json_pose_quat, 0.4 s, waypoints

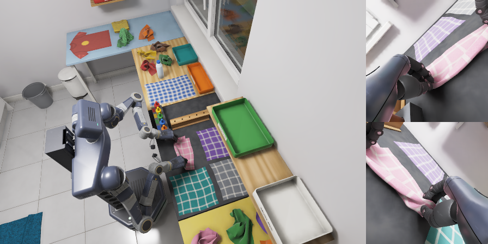R 446 -100 37, 32 1 -95, 91 28 31, 0, tips 18 46 120, 24 61 125, 5 59 125, -10 43 56, -22 42 51. L 438 90 35, 32 0 -95, -94 14 -31, 0, tips 15 -49 124, 24 -61 126, 4 -58 124, -10 -43 56, -22 -42 51. Base. Camera 361 -652 1338, 12 56 -82, 95 -29 -6
{"right": {"position": [0.446, -0.100, 0.037], "rotation": [0.126, 0.592, 0.790, 0.100], "gripper": 0.000, "thumb": [0.018, 0.046, 0.120], "index": [0.024, 0.061, 0.125], "middle": [0.005, 0.059, 0.125], "ring": [-0.010, 0.043, 0.056], "little": [-0.022, 0.042, 0.051]}, "left": {"position": [0.438, 0.090, 0.035], "rotation": [0.122, -0.649, 0.744, -0.105], "gripper": 0.000, "thumb": [0.015, -0.049, 0.124], "index": [0.024, -0.061, 0.126], "middle": [0.004, -0.058, 0.124], "ring": [-0.010, -0.043, 0.056], "little": [-0.022, -0.042, 0.051]}, "base": [0.000, 0.000, 0.000]}

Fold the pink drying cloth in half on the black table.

{"right": {"position": [0.422, -0.100, 0.028], "rotation": [0.134, 0.590, 0.789, 0.105], "thumb": [0.019, 0.067, 0.109], "index": [0.021, 0.044, 0.118], "middle": [0.006, 0.045, 0.117], "little": [-0.021, 0.041, 0.051]}, "left": {"position": [0.414, 0.091, 0.024], "rotation": [0.130, -0.647, 0.743, -0.110], "thumb": [0.020, -0.080, 0.106], "index": [0.021, -0.044, 0.119], "middle": [0.005, -0.044, 0.117], "little": [-0.021, -0.041, 0.051]}}
